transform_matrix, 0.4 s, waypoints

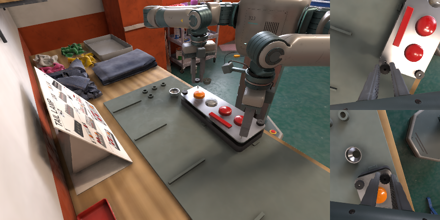R 542 -118 103, 0 0 -100, -74 67 0, 24. L 731 179 105, 0 0 -100, -98 -22 0, 24. Base. Camera 1211 284 546, -58 -53 -62, -64 77 -7
right matrix: -0.672 -0.741 0.002 0.542 -0.741 0.672 0.001 -0.118 -0.002 -0.001 -1.000 0.103; gripper: 0.024
left matrix: 0.221 -0.975 -0.002 0.731 -0.975 -0.221 -0.001 0.179 0.000 0.003 -1.000 0.105; gripper: 0.024
base: 0.000 0.000 0.000

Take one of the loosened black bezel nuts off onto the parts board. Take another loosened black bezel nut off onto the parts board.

right matrix: -0.998 0.070 0.003 0.534 0.070 0.998 -0.001 -0.164 -0.003 -0.001 -1.000 0.094; gripper: 0.000
left matrix: -0.630 -0.777 0.003 0.743 -0.777 0.630 0.005 0.227 -0.006 0.001 -1.000 0.094; gripper: 0.000
